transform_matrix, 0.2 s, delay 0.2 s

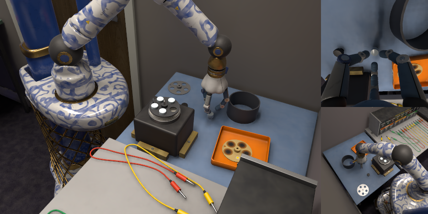R 426 352 816, 0 -1 -100, 98 -22 0, 27, tips 0 -22 146, 19 11 147, -19 11 146. Base. Camera 921 -311 1516, -58 49 -65, 65 76 -1
matrix: 0.217 0.976 0.003 0.426 0.976 -0.217 -0.006 0.352 -0.006 0.004 -1.000 0.816; gripper: 0.027; thumb: 0.000 -0.022 0.146; index: 0.019 0.011 0.147; middle: -0.019 0.011 0.146
base: 0.000 0.000 0.000

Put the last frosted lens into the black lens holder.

matrix: 0.214 0.977 0.004 0.426 0.977 -0.214 -0.006 0.352 -0.005 0.005 -1.000 0.797; index: 0.019 0.010 0.147
